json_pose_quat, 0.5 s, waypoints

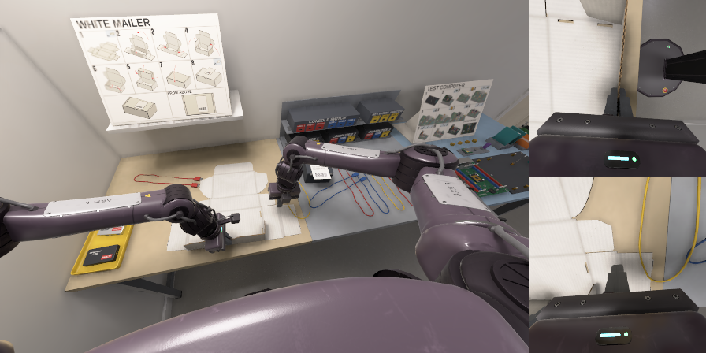R 467 -157 51, 1 10 -100, -10 -99 -10, 0. L 365 62 46, -2 -26 -97, -100 9 -1, 3. Base. Camera 129 -18 688, 60 -14 -78, -22 -98 0
{"right": {"position": [0.467, -0.157, 0.051], "rotation": [0.049, -0.998, 0.048, -0.002], "gripper": 0.000}, "left": {"position": [0.365, 0.062, 0.046], "rotation": [0.095, 0.667, -0.734, 0.091], "gripper": 0.003}, "base": [0.000, 0.000, 0.000]}

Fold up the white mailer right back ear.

{"right": {"position": [0.514, -0.177, 0.017], "rotation": [0.001, -0.999, 0.048, 0.001], "gripper": 0.003}, "left": {"position": [0.365, 0.062, 0.044], "rotation": [0.096, 0.667, -0.734, 0.089], "gripper": 0.005}}
